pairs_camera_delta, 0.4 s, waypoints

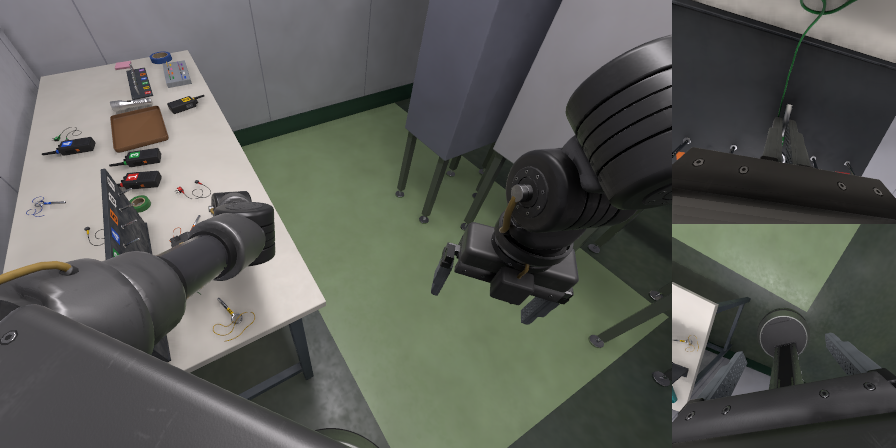R 201 104 425, 0 65 76, 94 27 -23, 110. L -442 120 727, -85 45 -27, 52 65 -55, 7. Base. Camera 744, 0 -65 -76

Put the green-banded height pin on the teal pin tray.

R: position x=+0 y=+0 z=+0 | L: position x=+17 y=-14 z=-2 rotation rx=+0.1 ry=+0.1 rz=+0.0 grip=-2 | base forward=+0 left=+0 turn_left=+0.0
